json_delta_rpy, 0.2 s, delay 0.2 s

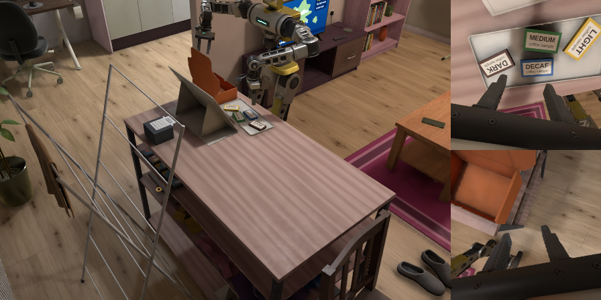R 390 -220 1040, 35 23 -91, 55 -84 0, 50. L 460 334 991, 0 0 -100, -46 -89 0, 61. Base. Camera 1604 1643 2058, -46 -63 -63, -80 60 -1

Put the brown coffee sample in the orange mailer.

{"left": {"position": {"x": 6.4, "y": 27.4, "z": -22.1}, "rotation": {"roll": -0.1, "pitch": 0.1, "yaw": -17.1}}}
